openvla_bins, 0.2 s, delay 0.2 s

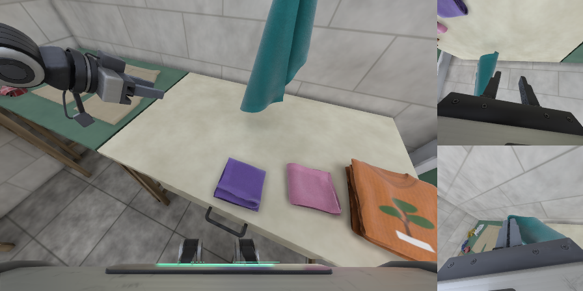R 179 -435 207, -28 -50 82, 91 15 40, 3. L -164 -141 366, 56 -11 82, -69 -60 39, 39. Base. Head 0 52. Camera 1237, 0 -62 -79

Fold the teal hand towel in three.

116 127 126 128 134 105 5 130 117 129 139 134 115 91 128 128 128 128 128
